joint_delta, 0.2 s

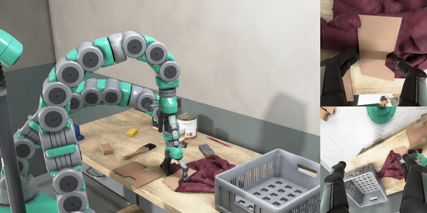R joints 31 -2 0 21 0 34 -91, 352 -401 318, 0 0 -100, 51 86 0, 126, tips 0 -75 146, 12 74 147, -12 74 147. L joints -33 15 -7 16 11 22 124, 560 -244 20, 7 -7 -100, -9 -99 6, 78, tips 0 48 145, 12 -47 146, -12 -47 146. Camera -625 -1305 877, 68 66 -32, 68 -73 -4

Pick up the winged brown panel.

L500500500501500499499495t500496500i500503500m500503500
